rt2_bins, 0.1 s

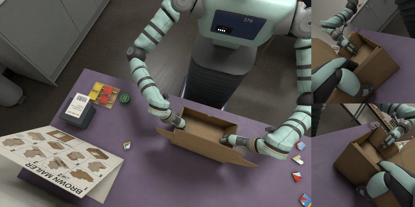R 512 -110 13, 0 -7 -100, 8 99 -7, 3, tips 11 32 103, 17 47 103, 3 48 103. L 521 125 39, 1 -6 -100, 0 100 -6, 21, tips 13 -25 103, 17 -58 105, 3 -59 104. Base. Camera 768 -76 850, -36 -19 -91, -34 94 -6

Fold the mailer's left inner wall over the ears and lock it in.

0 128 128 128 128 128 128 255 128 128 128 128 128 128 128 128 128 128 129 127 132 128 128 249 128 127 128 128 129 128 128 129 128 128 128 128
